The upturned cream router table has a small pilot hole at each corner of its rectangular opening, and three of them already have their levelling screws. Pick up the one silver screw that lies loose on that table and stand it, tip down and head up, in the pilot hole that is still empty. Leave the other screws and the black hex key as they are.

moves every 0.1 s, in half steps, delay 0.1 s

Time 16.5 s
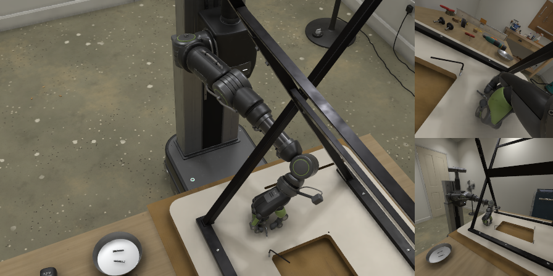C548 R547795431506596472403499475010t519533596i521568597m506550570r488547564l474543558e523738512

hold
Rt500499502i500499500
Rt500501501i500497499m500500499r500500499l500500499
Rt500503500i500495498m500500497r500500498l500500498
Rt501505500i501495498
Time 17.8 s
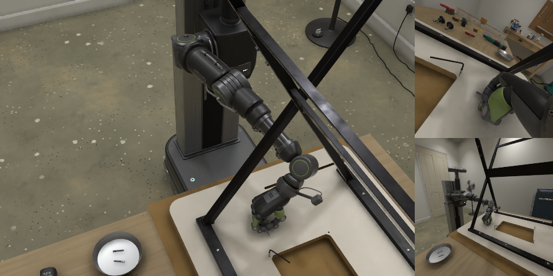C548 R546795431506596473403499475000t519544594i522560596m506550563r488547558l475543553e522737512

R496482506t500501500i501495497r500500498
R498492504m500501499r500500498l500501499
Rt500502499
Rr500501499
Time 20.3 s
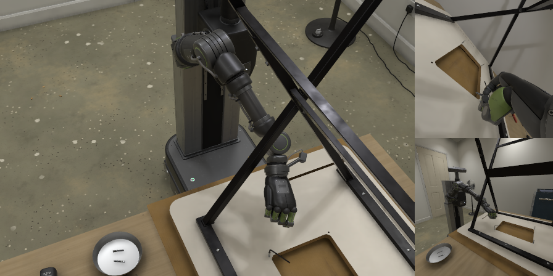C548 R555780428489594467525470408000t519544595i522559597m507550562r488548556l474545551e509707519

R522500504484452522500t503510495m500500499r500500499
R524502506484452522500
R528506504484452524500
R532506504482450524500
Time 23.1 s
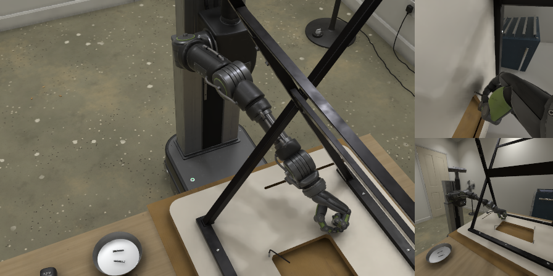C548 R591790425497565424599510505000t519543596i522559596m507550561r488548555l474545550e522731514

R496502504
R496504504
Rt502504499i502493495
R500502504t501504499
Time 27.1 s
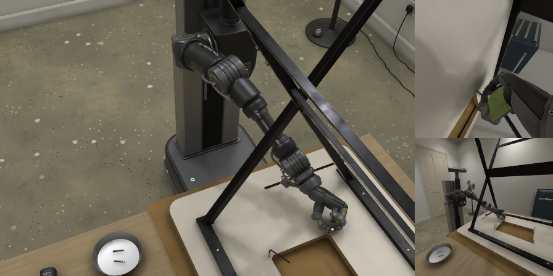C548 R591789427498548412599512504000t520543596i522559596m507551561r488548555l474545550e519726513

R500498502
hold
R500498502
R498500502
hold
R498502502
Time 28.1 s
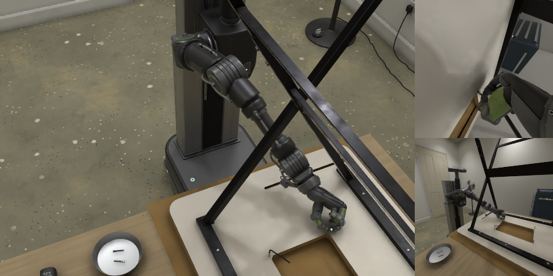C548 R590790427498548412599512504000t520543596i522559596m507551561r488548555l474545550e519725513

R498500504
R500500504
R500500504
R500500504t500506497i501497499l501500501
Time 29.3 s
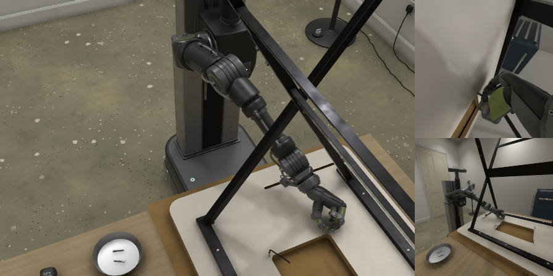C548 R590790428498548412599512504000t519544597i523557595m507551561r488548555l474545551e518725513

Rt500499499i500501500m500499504r500500502l500500501
Rt500493500i499507501m500499508r501497505l500499505
Rt500491501i499509502m500500506r500499504l500499506
Rm500501505l500499505
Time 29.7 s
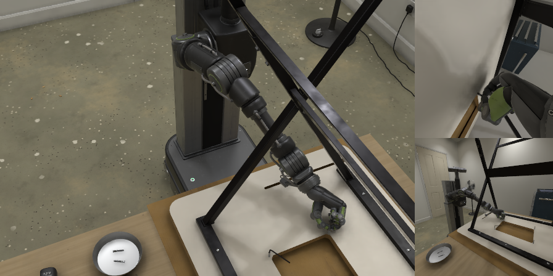C548 R590790428498548412599512504000t519541596i522560596m507550567r488546558l474545554e519725513

Rm500500503r500500502
hold
Rr500500502l500500501
R500496504r500500503
R500492504
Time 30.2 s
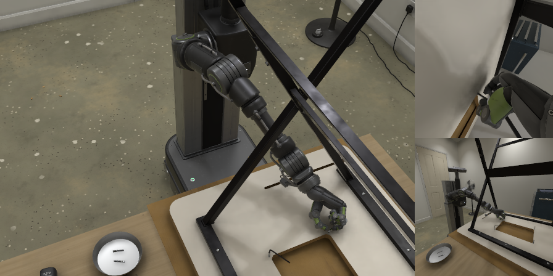C548 R590790428498548412599512504006t519535598i521566597m507550570r488546561l474544558e519725513

R500486508t500499500i500501500
R500480512
R500474518t500494501i499505500
R496472524t500492500i499507500
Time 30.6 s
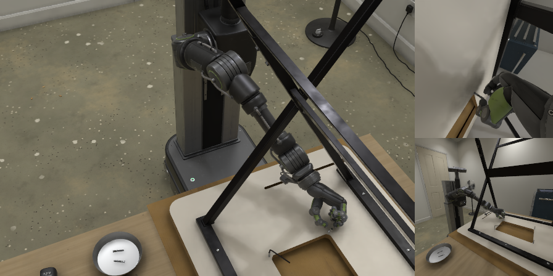C548 R590788429498548412599512504007t519534598i521567597m507550570r488546564l474544558e518722514

R494476526t500496500i499504500
R492482522t500493499i499507500
R496490514t500491500i499509500
R498494506
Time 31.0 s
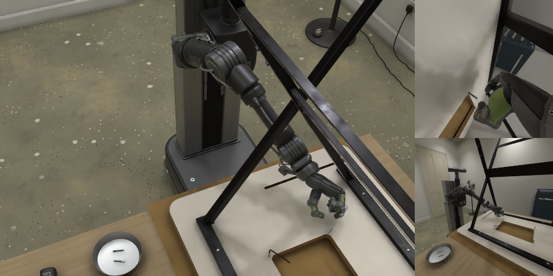C548 R589783434498548412599512504019t519527597i520574598m507550570r488546564l474544558e517716517

R500498504
hold
hold
R492500482504500494500
R484502460510500488500
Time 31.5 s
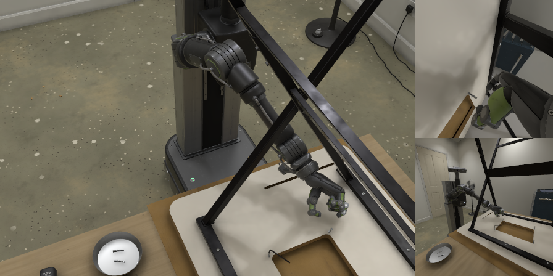C548 R588783434498548412599512504029t519520598i519581597m507550570r488546564l474544558e517715517

R474504446512502484500
R476506448512502484500
R484510466
R494518484502500496500
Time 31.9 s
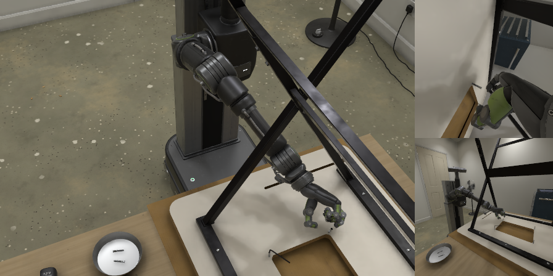C548 R585785425502554416600503504029t519520598i519581597m507550570r488546564l474544558e510723510

R502522498
R502524502
R500516504
R498506506
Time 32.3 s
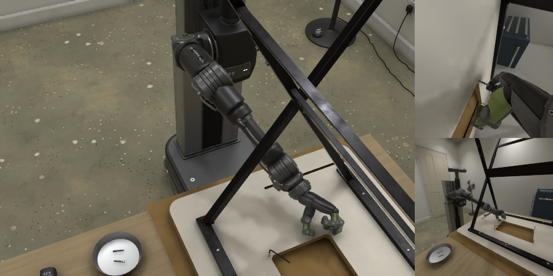C548 R584789423503555417600501504029t519520598i519581597m507550570r488546564l474544558e509728508

R498500510
R498498510
R498498508
R498498508
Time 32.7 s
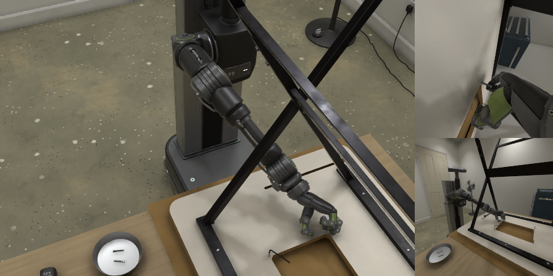C548 R584790424503555417600501504029t519520598i519581597m507550570r488546564l474544558e508728507

hold
hold
hold
hold
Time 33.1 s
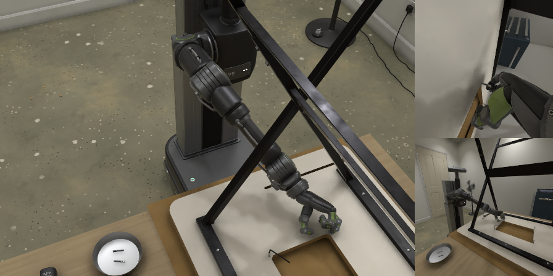C548 R583790425503555417600501504029t519520598i519581597m507550570r488546564l474544558e507727508

R502496500
R504492496
R504476494
R502462498
R488462514
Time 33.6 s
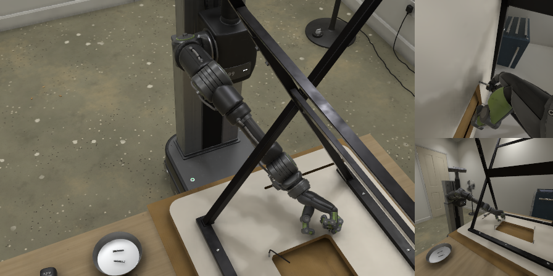C548 R584787423503555417600501504029t519520598i519581597m507550570r488546564l474544558e508727508

R474478536
R458486556
R453490570e434450513
R451492570
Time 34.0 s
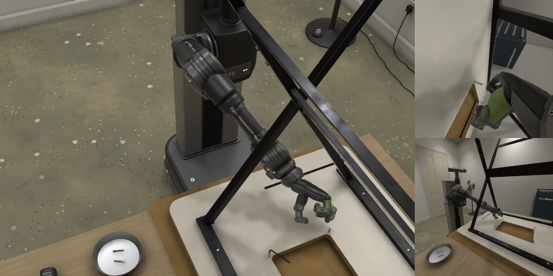C548 R578783431503555417600501504029t519520598i519581597m507550570r488546564l474544558e502718510

R456496562
R470498542
R484498526
R494500512
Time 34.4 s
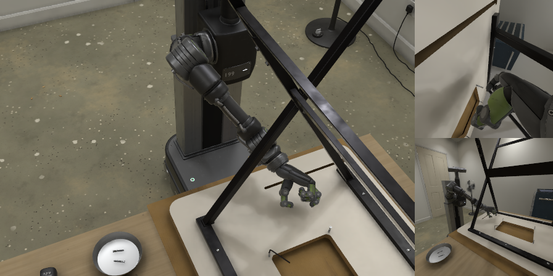C548 R570782441503555417600500504029t519520598i519581597m507550570r488546564l474544558e491711512

hold
hold
R500498500
hold
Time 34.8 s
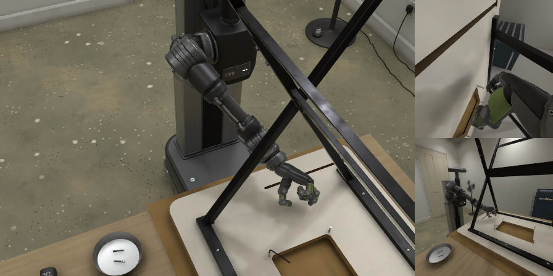C548 R570782442503555417600501504029t519520598i519581597m507550570r488546564l474544558e490710513

hold
hold
hold
hold
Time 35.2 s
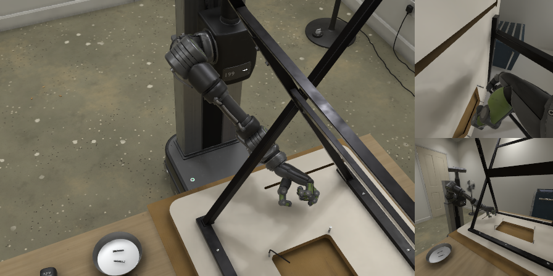C548 R569782442503555417600501504029t519520598i519581597m507550570r488546564l474544558e490710513

done
